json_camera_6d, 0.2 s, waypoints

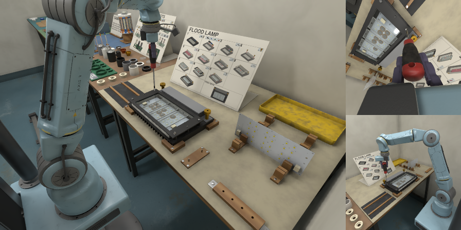R -77 -247 768, 3 79 61, -9 -60 79, 31. Base. Camera 499, -3 -79 -61
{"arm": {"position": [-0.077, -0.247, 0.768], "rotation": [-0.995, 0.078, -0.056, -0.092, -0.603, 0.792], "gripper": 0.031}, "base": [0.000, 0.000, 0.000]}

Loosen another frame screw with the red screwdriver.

{"arm": {"position": [-0.081, -0.256, 0.759], "rotation": [-0.993, -0.042, 0.108, 0.111, -0.608, 0.786], "gripper": 0.025}, "base": [0.000, 0.000, 0.000]}
